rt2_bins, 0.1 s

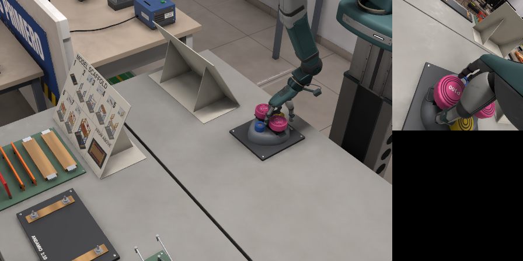R 387 -59 103, 3 9 -100, 94 -35 0, 58, tips 17 -3 125, 14 97 125, 6 43 69. Base. Camera 1435 915 1269, -43 -62 -66, -82 57 0

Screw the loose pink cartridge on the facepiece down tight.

0 128 128 129 128 128 128 100 128 128 128 128 128 128 128 128 129 128 128 128
